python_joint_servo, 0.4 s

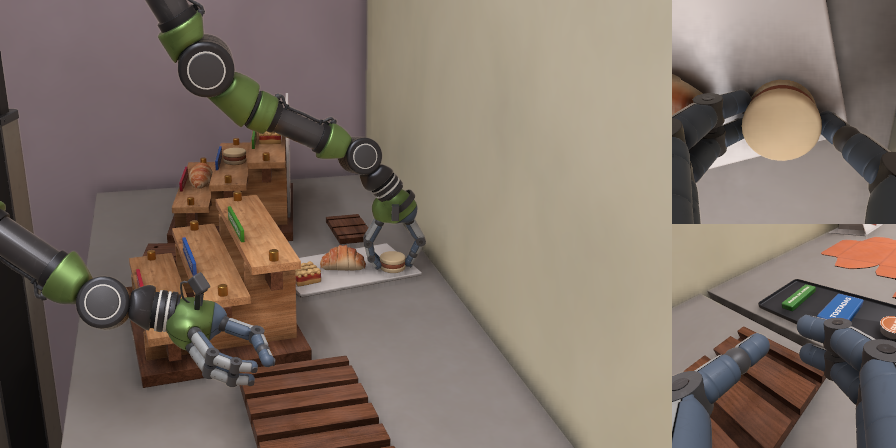R joints 1 -23 80 144 -26 -50, 461 -255 142, 87 -43 -26, -45 -90 0, 21, tips 0 -20 145, 12 18 147, -12 19 147. L joints 19 20 43 16 -24 158, 582 379 28, 0 0 -100, 99 16 0, 47, tips 0 32 145, 12 -32 146, -12 -32 147. Torso joints 816. Base. Camera 746 -1242 753, -16 92 -37, 99 17 0
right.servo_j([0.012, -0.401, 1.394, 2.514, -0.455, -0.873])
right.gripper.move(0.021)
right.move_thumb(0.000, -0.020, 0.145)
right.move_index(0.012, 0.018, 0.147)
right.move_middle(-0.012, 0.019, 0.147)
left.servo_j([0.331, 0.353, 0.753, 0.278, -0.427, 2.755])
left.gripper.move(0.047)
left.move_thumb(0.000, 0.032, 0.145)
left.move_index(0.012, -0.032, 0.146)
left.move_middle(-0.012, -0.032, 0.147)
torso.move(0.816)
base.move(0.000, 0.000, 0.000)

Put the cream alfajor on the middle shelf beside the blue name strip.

right.gripper.move(0.020)
right.move_index(0.012, 0.019, 0.146)
right.move_middle(-0.012, 0.018, 0.147)
left.servo_j([0.330, 0.334, 0.807, 0.257, -0.460, 2.778])
left.gripper.move(0.031)
left.move_thumb(0.000, 0.030, 0.145)
left.move_index(0.012, -0.030, 0.147)
left.move_middle(-0.012, -0.029, 0.147)
